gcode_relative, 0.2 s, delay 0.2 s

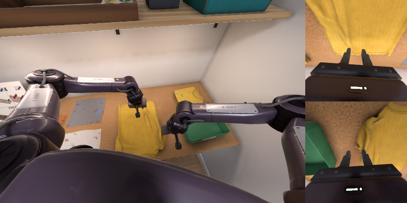R 366 -17 95, 19 12 -97, -47 88 1, 35. L 486 214 90, 29 8 -96, -30 95 -1, 34. Base. Camera 127 20 711, 57 15 -81, 26 -97 0

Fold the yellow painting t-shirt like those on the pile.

T1 G91 G1 X2.2 Y3.6 Z-6.8 A-0.1 B0.7 C-0.9 S34.7
T2 G91 G1 X34.6 Y-18.3 Z-8.2 A0.1 B-0.2 C2.3 S33.7
